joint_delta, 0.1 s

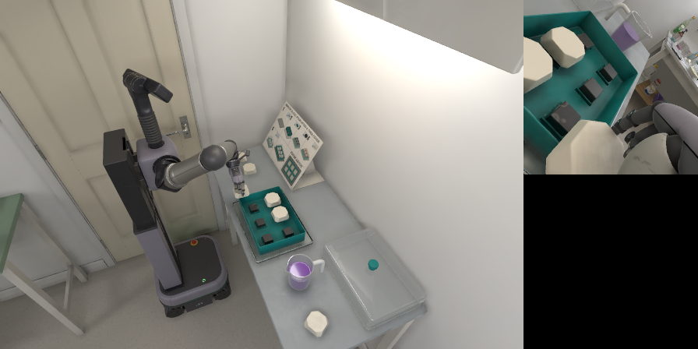R joints 140 36 42 131 105 92 -14, 356 -175 113, 0 1 -100, -4 -100 -1, 41, tips 12 2 104, 13 75 105, 6 37 53, -8 34 48. Torso joints 750. Base. Camera 131 -1125 1099, 24 69 -68, 93 -36 -3

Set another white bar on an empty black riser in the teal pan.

R493557424455403486412485t501518500i501483500m500500500r500500500 B500500500
